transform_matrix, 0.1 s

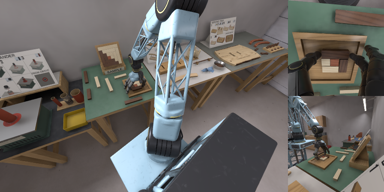R 549 -198 39, 0 4 -100, 27 96 4, 89, tips 0 -59 176, 30 95 176, 0 54 178, -30 96 176. Base. Camera -1 156 748, 48 -38 -79, -62 -78 0
matrix: -0.961 0.275 -0.001 0.549 0.275 0.961 0.045 -0.198 0.013 0.043 -0.999 0.039; gripper: 0.089; thumb: 0.000 -0.059 0.176; index: 0.030 0.095 0.176; middle: 0.000 0.054 0.178; ring: -0.030 0.096 0.176
base: 0.000 0.000 0.000

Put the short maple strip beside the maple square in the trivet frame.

matrix: -0.961 0.275 -0.001 0.550 0.275 0.961 0.044 -0.199 0.013 0.042 -0.999 0.058; gripper: 0.090; thumb: 0.000 -0.060 0.176
